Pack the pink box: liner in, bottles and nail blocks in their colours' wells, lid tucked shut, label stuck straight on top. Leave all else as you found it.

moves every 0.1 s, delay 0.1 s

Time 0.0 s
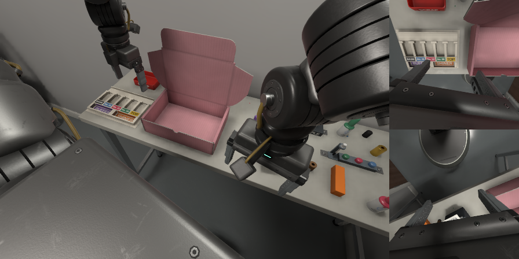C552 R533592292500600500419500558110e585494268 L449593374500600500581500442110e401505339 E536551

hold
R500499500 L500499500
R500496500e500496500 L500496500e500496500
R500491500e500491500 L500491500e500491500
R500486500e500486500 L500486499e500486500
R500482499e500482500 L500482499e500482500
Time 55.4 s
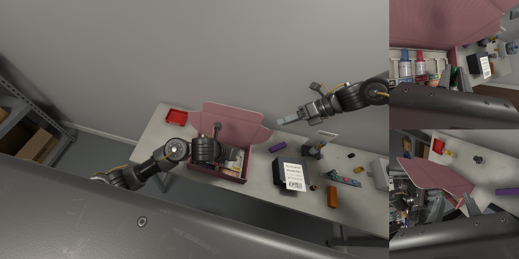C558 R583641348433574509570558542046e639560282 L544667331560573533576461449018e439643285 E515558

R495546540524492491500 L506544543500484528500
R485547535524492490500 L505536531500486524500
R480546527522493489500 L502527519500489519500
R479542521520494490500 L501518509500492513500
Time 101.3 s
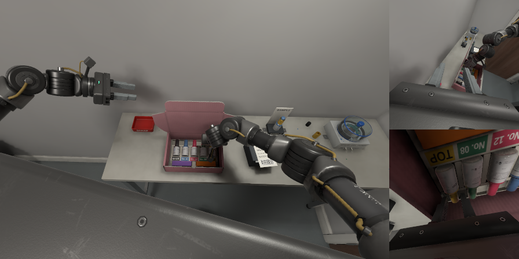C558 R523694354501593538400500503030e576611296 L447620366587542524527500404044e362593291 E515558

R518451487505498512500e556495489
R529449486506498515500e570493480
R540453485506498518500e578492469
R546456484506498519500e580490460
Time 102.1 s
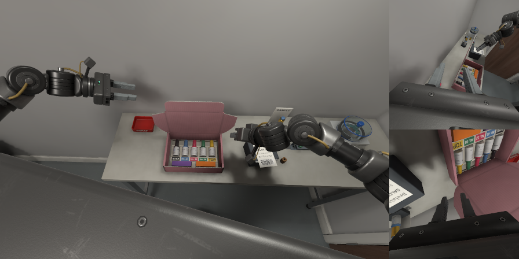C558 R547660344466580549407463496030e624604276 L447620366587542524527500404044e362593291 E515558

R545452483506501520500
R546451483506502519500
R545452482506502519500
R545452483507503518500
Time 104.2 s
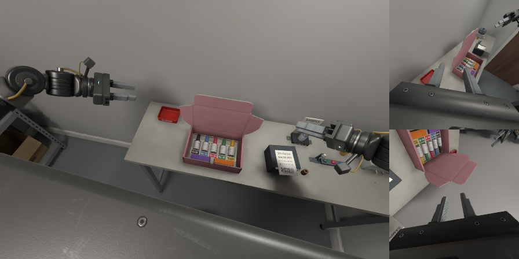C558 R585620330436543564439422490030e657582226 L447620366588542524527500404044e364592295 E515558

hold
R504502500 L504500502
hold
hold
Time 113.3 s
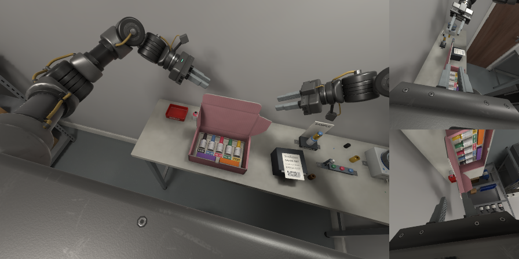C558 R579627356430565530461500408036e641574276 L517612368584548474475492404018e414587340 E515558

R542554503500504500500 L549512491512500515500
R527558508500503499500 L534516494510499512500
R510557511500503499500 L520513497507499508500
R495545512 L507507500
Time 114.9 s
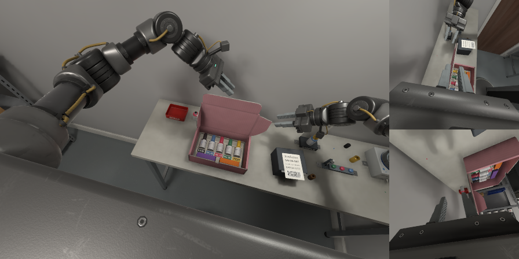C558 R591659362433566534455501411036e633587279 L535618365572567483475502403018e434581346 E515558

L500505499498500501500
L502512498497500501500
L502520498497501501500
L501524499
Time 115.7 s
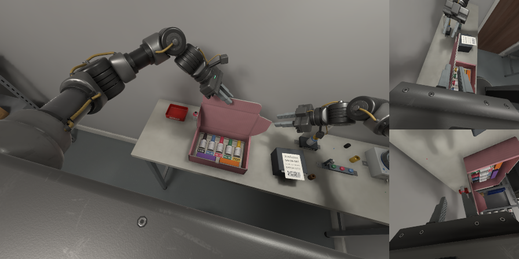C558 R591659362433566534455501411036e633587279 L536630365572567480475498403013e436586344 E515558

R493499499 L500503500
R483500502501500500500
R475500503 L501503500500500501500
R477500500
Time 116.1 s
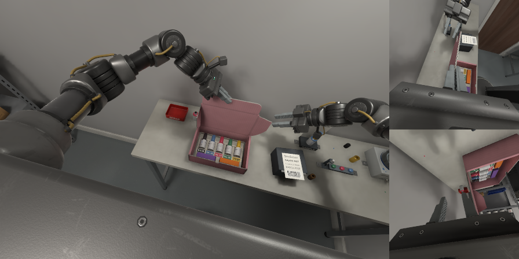C558 R587659362433565536455503411036e634588278 L536631365572567480474499403002e436587344 E515558

R483501493501502501500
R490501485501504502500e512508478 L500503499
R492501480502507504500e516510471
R489501480503508505500e514513468
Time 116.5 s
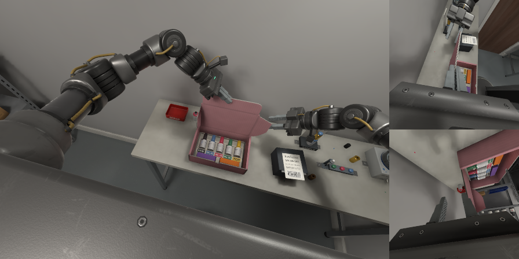C558 R580659357433563540451503413036e637592271 L536631365572567480474499403002e436587344 E515558

R484501483503508505500e509516471
R480501487503506505500
R477500493503503505500
R477500500503501505500
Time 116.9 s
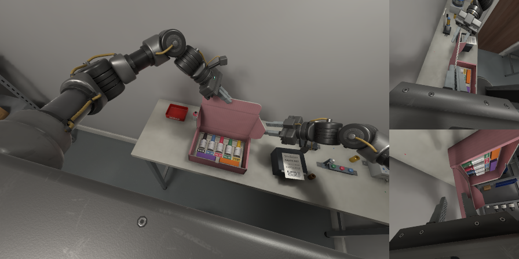C558 R575659352434557548443503418036e639597263 L536631365572567480474499403002e436587344 E515558

R478500508
R478500513501499502500
R475500515
R472500515
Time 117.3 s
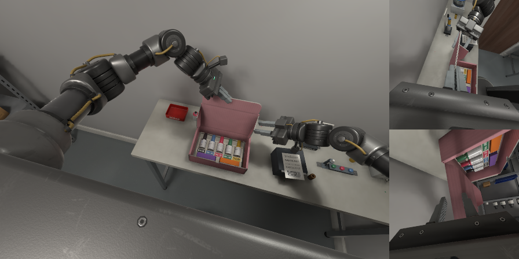C558 R567659354431554549443503418036e636600264 L536631365572567481475499403002e436587344 E515558

R470500514
R473499514
R480499512
R486500508
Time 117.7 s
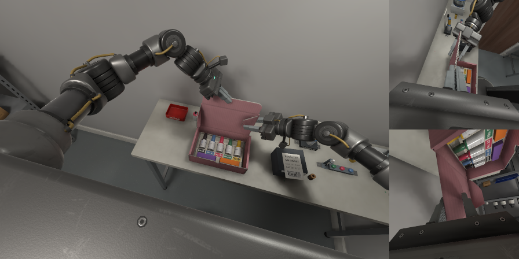C558 R557659359431554549443503418036e630603270 L536631365572567481475499403002e436587344 E515558

R492500505
hold
hold
hold
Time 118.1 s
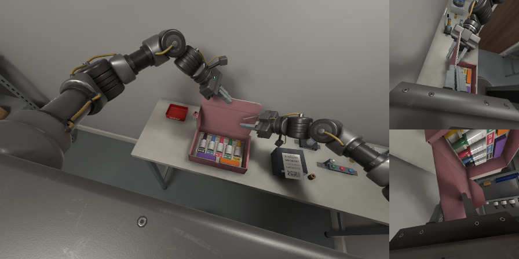C558 R554659361431554549443502418036e628604272 L536631365572567480475499403002e436587344 E515558

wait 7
R501500499
R509500494
R519500488
R531500483
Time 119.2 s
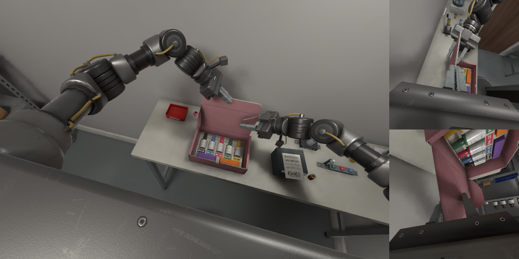C558 R555658359431554549444502417037e629604272 L536631365572567480474499403002e437587344 E515558

R537499481 L499503500501499500500
R534495483 L499504497506500499500
R530493485501500500464 L498505495513500497500
R521495490502498498500 L497506492521500495500
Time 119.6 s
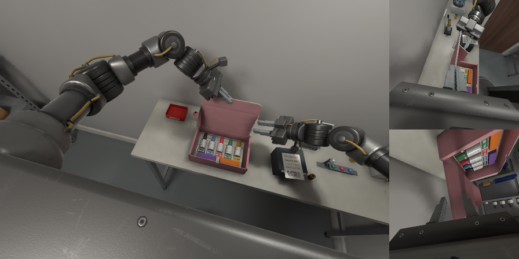C558 R569657352431553549443503418036e638600261 L536631364573567485474507404002e433589343 E515558

R513500495503495496500 L497507490527499493500
R509504499506489492500 L497508489529499492500
R510507501509484488500e502485513 L497509490530500492500
R512510504513480484500e500482518 L497511490531500491500
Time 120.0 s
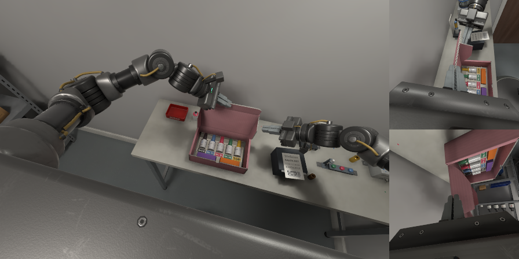C558 R574658351431556545455515412000e640596263 L535632360579561510477545413002e421599337 E515558

R511513506515477482500 L497512489531500491500
R510515507517475481500 L498513488531501491500
R508515507518474481500 L498513489530501491500
R507514507518474481500 L499514491530501491500
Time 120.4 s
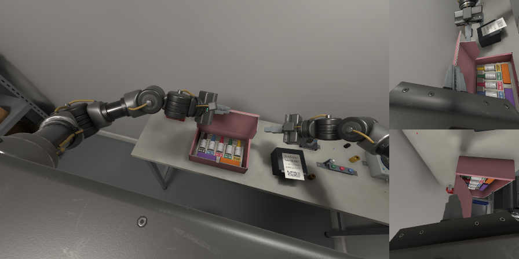C558 R578662352432563537487539409000e638592269 L534634356584545531483575436002e413610326 E515558

R508514507518474481500 L499514492530501491500
R509513507518474482500 L500514494530501492500
R510513506518474482500 L500514496528501493512
R511514506518474482500 L500514498522500494500
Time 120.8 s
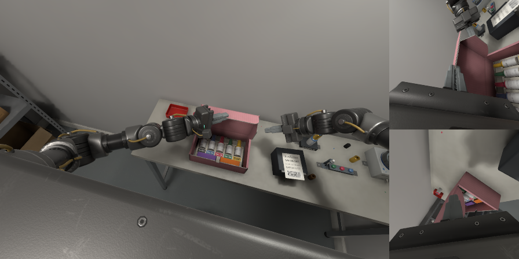C558 R582668355438572530535559427000e634586279 L533639353588516544494597477002e410627307 E515558

R511515506518474482500 L500514499515500496526
R512515507518474482500 L500516499506500499500
R512515507517475483500 L501518499498500501540
R511515507515477485500 L501520499492500502500
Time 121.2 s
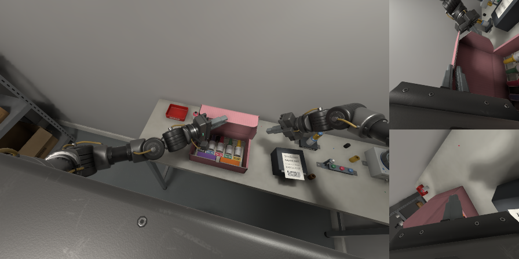C558 R585673357445579528566561457000e631584284 L532643353589506546498600492017e411630303 E515558

R509513506513480486500 L500518500489500503500e500498504
R507509504509485490500 L500516500489500504500e499496507
R504505502506490493500 L500513501489500504500
R503503501 L501511502490500504500
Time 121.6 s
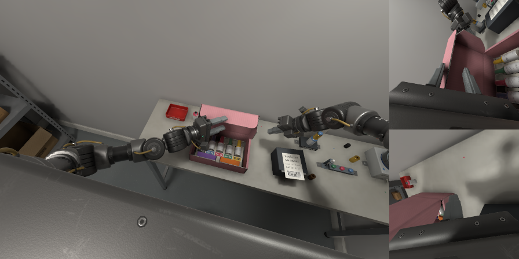C558 R589677359451583527583554485000e628582288 L532649352588513545495598480043e411629303 E515558

L501509503491500503500
L501507503493500503500
R501500501500500500500 L501506502495500502500
L501505502
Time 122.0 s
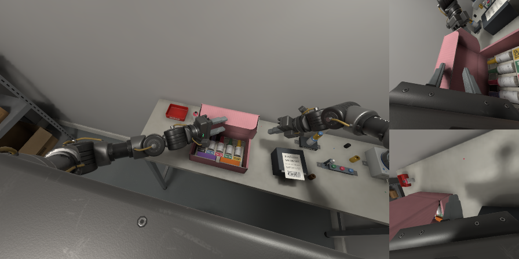C558 R589678359452583528584552487000e628582288 L533651353588520543493595470043e412628305 E515558

L501503501497500501500
L501499500495500502500
L500493498493500502500
L500483496488501504500
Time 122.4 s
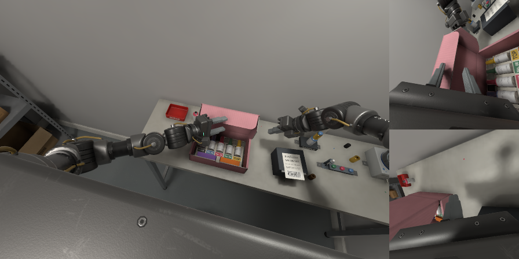C558 R589678359452583528584552488000e627582288 L533650353588524542491593465043e411627306 E515558

R500500500 L500473495484501505500
L501464493481501505500
L501460489479500505500
L500460487478500506500
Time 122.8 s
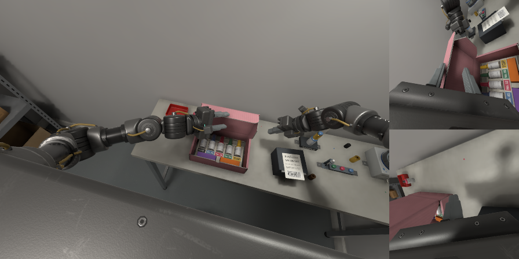C558 R589678359452583527584552488000e627582288 L533640350586536535486584447042e410622313 E515558

L499464486478500507500
L498477491484500505500
hold
L500499499
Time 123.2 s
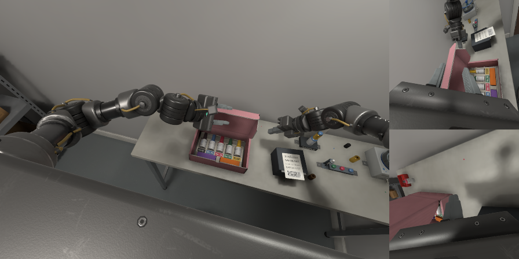C558 R589678359452583528584552488000e627582288 L532629346583550525482567428042e412609326 E515558

L500499500
hold
hold
hold
R501501499 L501500500
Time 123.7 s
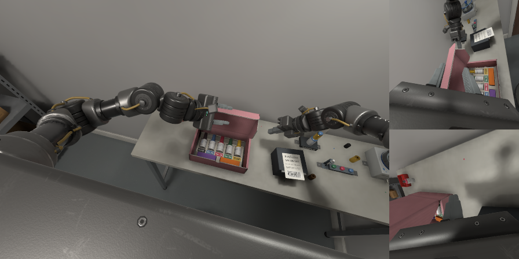C558 R589678359452583528584552488000e627582288 L532628346583550525481567428042e412608327 E515558

L501499499
L501499499
hold
hold
hold
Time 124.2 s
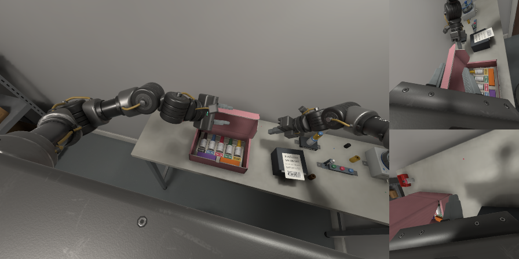C558 R589678359452583528584552488000e627582288 L533628346583550525481567428042e413608327 E515558

L503498506487500503500
L505495511475500507500
L506492516468500509500
L506494516466500510500
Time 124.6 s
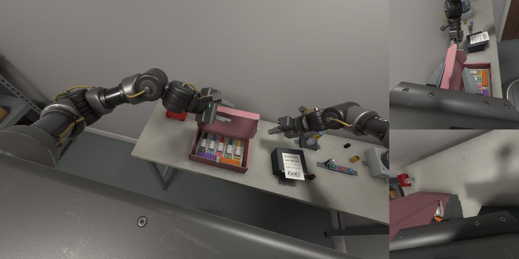C558 R589678359452583528584552488000e628582288 L534627349580558514478550416042e417603333 E515558

L506499517466500509500
L506503518467500509500
L506511521468501509500
L508515522468501509500e550468515
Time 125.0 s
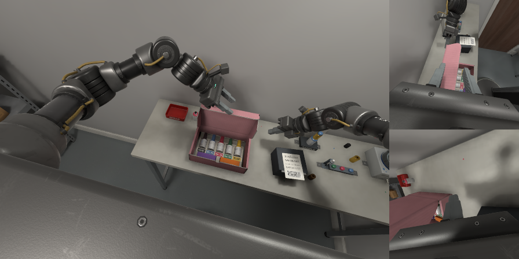C558 R589678359452583528584552488000e628582288 L536627356573567484475505403042e429591342 E515558

L508517521472500508500e552466512
L507514520476499507500e555465507
L504510514483499505500e550473503
L501505510489499503500e540480499
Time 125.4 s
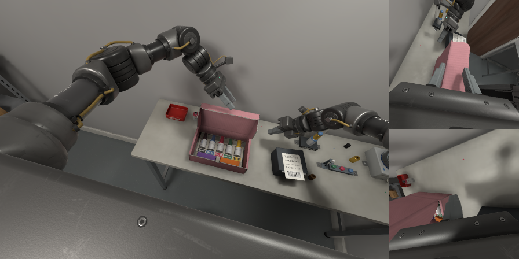C558 R589678359452583527584552487000e627582288 L539634363566563459475467409042e449579346 E515558

L500501506e522489499
hold
hold
hold
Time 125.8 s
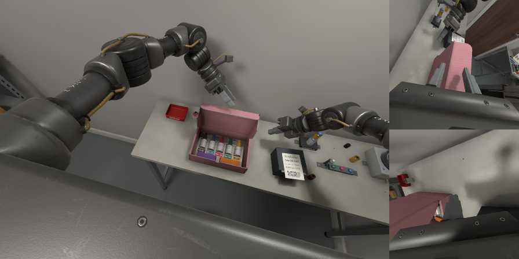C558 R589678359452583527584552488000e627582288 L540634365565562455476461411042e460573346 E515558

hold
L501504500
L501507499
L500509494
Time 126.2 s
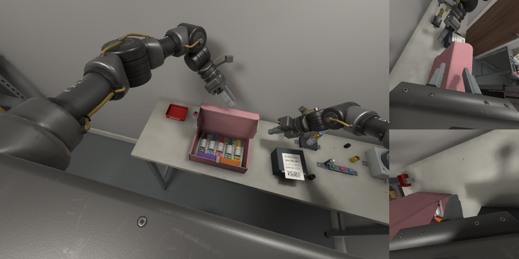C558 R589678359452583528584552488000e627582288 L540635365565562456477461411042e460573346 E515558

L497507489
L495507485
L494507482501500500500
L494509479505501499500
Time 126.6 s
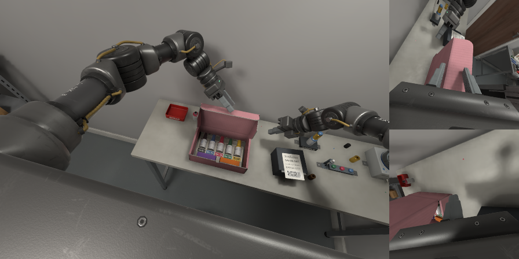C558 R589678359452583527584552488000e627582288 L539638361565562456477461411042e455578346 E515558

L494510478511501497500
L493511477515500496500
L493512475517500495500
L493514475518500495500
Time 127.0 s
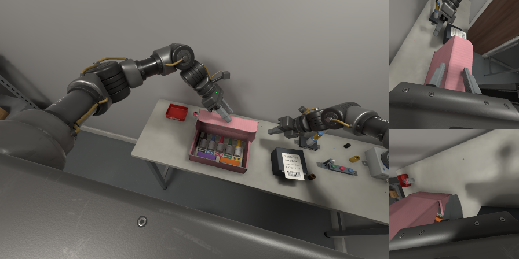C558 R589678359452583527584552488000e627582288 L536642352567566465475476406042e441588344 E515558

R498500500 L493516475518500495500
R491501503 L493518475518500495500
R481503506 L494518475518500495500
R465506510 L494519477518500495500
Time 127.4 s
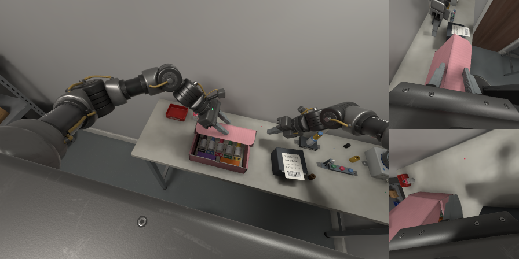C558 R587678360452583528584552488000e627582288 L534647343572567482474501403042e427598338 E515558

R452508513 L494520479518500495500
R443510516 L494520481517500495500
R441510517 L495519483516500496500
R441510516 L496518486514500497500
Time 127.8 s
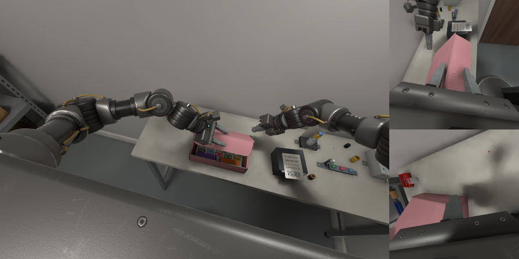C558 R569681365452583527584552488000e618586294 L532654335576565498476525406042e418607330 E515558

R444509514500501499500 L496516488512500497500
R448509512 L498511493507500498500
R453507510 L499505497
R462507507
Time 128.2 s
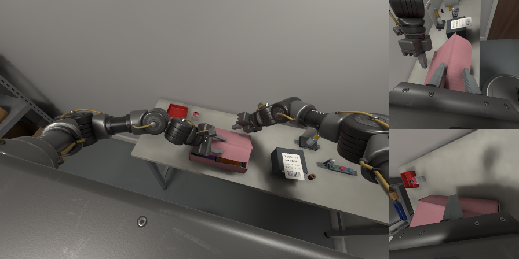C558 R547685370453584527585552487000e601591301 L531659331578562506477539411042e413614322 E515558

R472505505
R485503503
hold
hold
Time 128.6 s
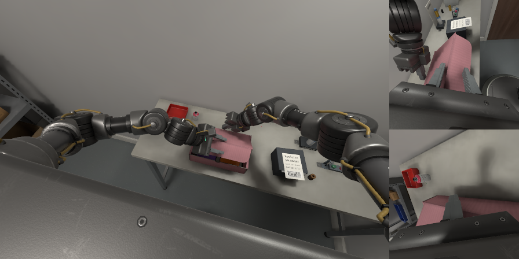C558 R537687372453584528585552487000e591593304 L531659331578562506477539411042e413614322 E515558

hold
hold
R500501498 L502507503504501499500
R499501495501500501500e506498500 L503513504507501498500
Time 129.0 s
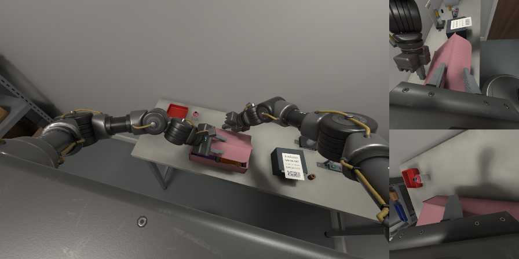C558 R537687372453584528585552487000e591594304 L531659331578562506477539411042e413614322 E515558

Re506499499 L502518503509500498500
R500501498 L501519502510500498500
L500519502510500498500
L500519502510500497500
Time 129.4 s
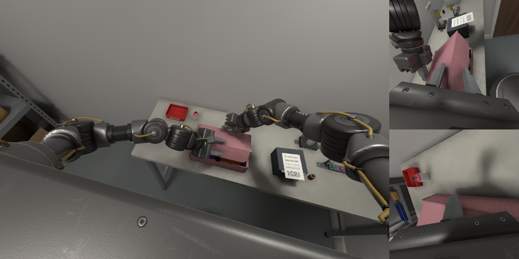C558 R537687371452583529584553487000e593593304 L531665332580558512477550416042e412619318 E515558

L500518501507499498500
L500517500
L500514501
L500514500
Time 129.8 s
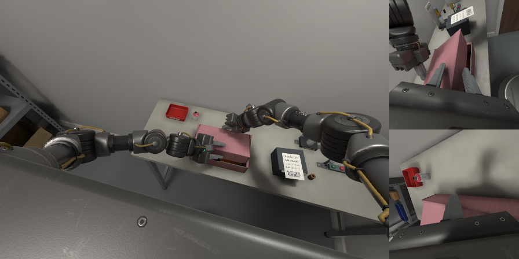C558 R537687371452583529584553487000e593593304 L531672331582555517478556420043e412623313 E515558

L499515499
L499514498499499501505
L498510494492500503500
L497505490485500504513
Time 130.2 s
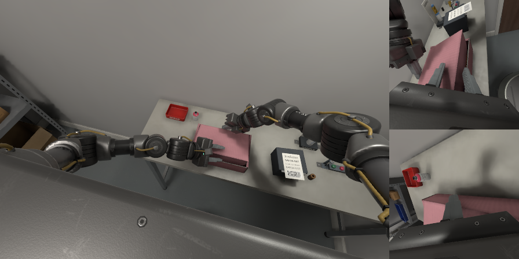C558 R537687371452583529584553487000e593593304 L531676330582556516478555420044e412625310 E515558

L497506489481500505500
L497508490481500506500
L498510494484500505500
L499510496488500504500
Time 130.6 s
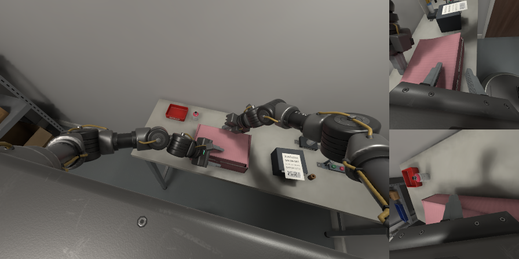C558 R537688370452583528584553487000e593594303 L530679326578563502475533409056e414623314 E515558

L500512498493500502500
L500513499
L500511499e503501500
L500507499
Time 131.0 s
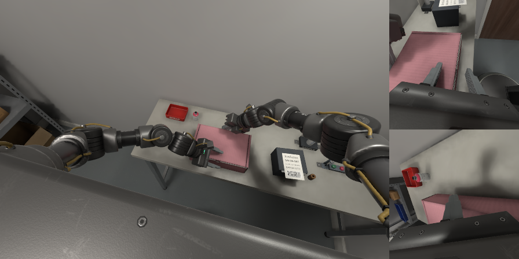C558 R537687370452583528584553487000e592594303 L530683326576565497475525406056e417623315 E515558

hold
hold
hold
R502492503 L498492498
R504483506 L495482497
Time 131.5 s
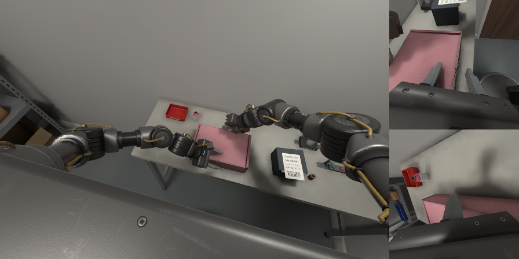C558 R537687370452583529584553487000e592594303 L530685326576565497475525407056e417623315 E515558

R509469505 L492469496499500500500
R514461498500500501500 L490463498498500501472
R522456491503504506500 L494462512494501505500
R528461485506508512500 L499468528490501509500
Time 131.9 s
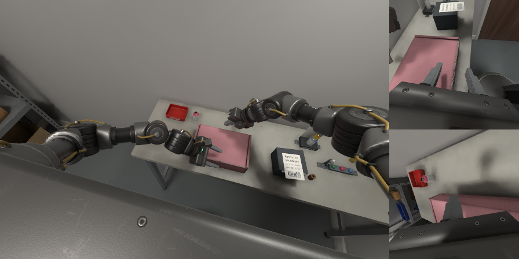C558 R540677371452583529584553487000e600587304 L527675324576565496475524406055e413619317 E515558

R538475473508512517500 L506473546489500514500
R544490462509515519530 L511479552491499517500
R544501451509517519500e562526424 L512484550494499518500
R540503447508518519500 L509489540497498517500
